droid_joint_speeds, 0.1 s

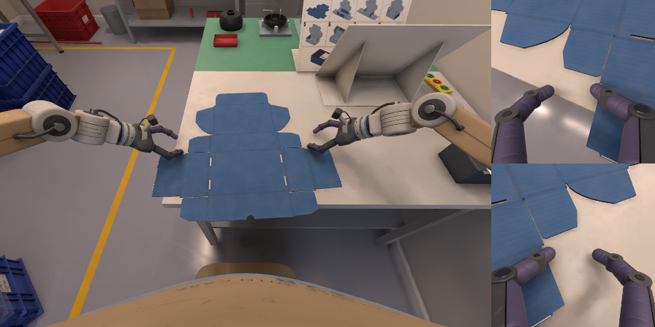R joints 56 41 -59 71 -51 1 126, 540 -226 819, 39 56 -73, 89 -43 14, 45, tips 0 -30 145, 0 32 146. L joints 71 49 -93 83 -30 7 144, 515 223 819, 38 -57 -73, -89 -43 -14, 44, tips 0 29 145, 0 -32 147. Torso joints 481. Base. Head 0 56. Camera 94 0 1338, 55 0 -83, 0 -100 0

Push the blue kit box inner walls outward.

[-0.16, 0.24, 0.04, 0.40, -0.06, 0.13, -0.13, 0.61, 0.000, 0.000, 0.000, 0.000, 0.000, 0.000, 0.02, 0.09, -0.04, 0.15, -0.07, 0.13, -0.23, 0.61, 0.000, 0.015, 0.002, 0.000, 0.000, 0.000, 0.000, 0.000, 0.000, 0.00, 0.00, 0.00]
